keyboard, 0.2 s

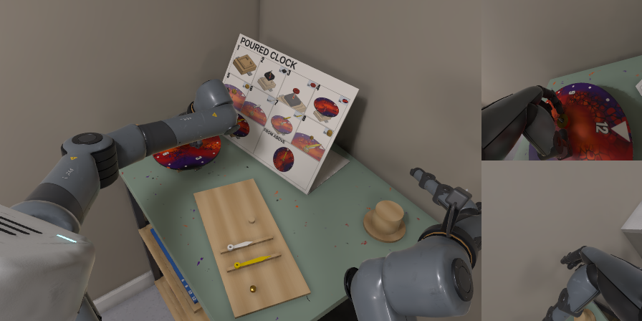R 319 430 411, 5 16 99, 97 21 -9, 96, tips 17 -13 122, 29 106 123, 6 107 125, -18 107 121. L -168 731 858, -1 100 0, 96 1 -29, 15, tips 17 -24 107, 26 -68 109, 6 -44 75, -13 -40 66. Camera 783, -1 68 73, 100 1 0

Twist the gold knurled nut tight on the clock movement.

L> x4 index 0 2 0
